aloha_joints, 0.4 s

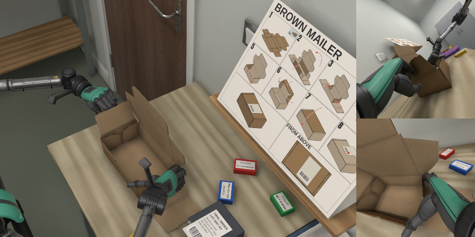R joints 74 62 -84 106 84 -26 60, 535 -98 852, -11 77 -63, 99 0 -17, 96, tips 15 -37 106, 21 130 107, 4 130 108, -12 130 105, -31 125 83. L joints 32 52 -33 89 -31 54 84, 518 145 884, 24 -77 -60, -17 57 -80, 13, tips 15 -27 124, 15 -66 125, 6 -44 74, -10 -40 66, -22 -39 60. Torso joints 210. Base. Camera 153 -888 2083, 34 57 -74, 85 -52 -1
[0.564, 0.911, -0.577, 1.560, -0.537, 0.944, 1.469, 0.13, 0.015, -0.027, 0.124, 0.015, -0.066, 0.125, 0.006, -0.044, 0.074, -0.010, -0.040, 0.066, -0.022, -0.039, 0.060, 1.295, 1.075, -1.463, 1.845, 1.466, -0.446, 1.046, 1.00, 0.015, -0.037, 0.106, 0.021, 0.130, 0.107, 0.004, 0.130, 0.108, -0.012, 0.130, 0.105, -0.031, 0.125, 0.083, 0.210, 0.000, 0.000, 0.000]

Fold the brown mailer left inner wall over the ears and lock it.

[0.837, 0.863, -0.802, 1.543, -0.770, 0.954, 1.702, 0.14, 0.015, -0.027, 0.124, 0.015, -0.067, 0.125, 0.006, -0.044, 0.075, -0.010, -0.041, 0.065, -0.021, -0.039, 0.060, 1.277, 1.071, -1.471, 1.834, 1.443, -0.408, 1.035, 1.00, 0.002, -0.032, 0.108, 0.021, 0.128, 0.108, 0.004, 0.130, 0.108, -0.012, 0.130, 0.105, -0.031, 0.125, 0.084, 0.210, 0.000, 0.000, 0.000]
